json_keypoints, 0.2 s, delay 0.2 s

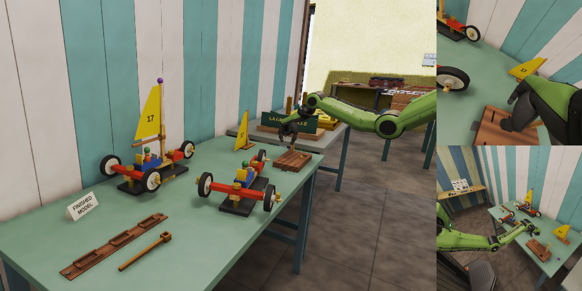R 713 -222 130, 0 0 -100, 99 -17 0, 22, tips 15 22 125, 15 73 126, 6 44 74, -10 40 66. Base. Camera 230 957 493, 56 -77 -31, -80 -60 3
{"arm": {"points": [713.1, -222.4, 250.3, 692.6, -218.9, 130.3, 733.7, -225.8, 130.4], "thumb": [14.7, 21.5, 124.7], "index": [15.1, 72.6, 125.8], "middle": [5.9, 43.8, 74.3], "ring": [-9.8, 39.9, 66.2]}, "base": [0.0, 0.0, 0.000]}

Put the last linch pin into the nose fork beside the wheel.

{"arm": {"points": [679.9, -298.5, 221.5, 663.2, -291.6, 101.6, 695.7, -304.4, 101.4], "thumb": [15.2, 26.1, 124.2], "index": [15.7, 66.5, 125.1], "middle": [5.8, 43.9, 74.4], "ring": [-9.8, 39.9, 66.3]}, "base": [0.0, 0.0, -0.001]}
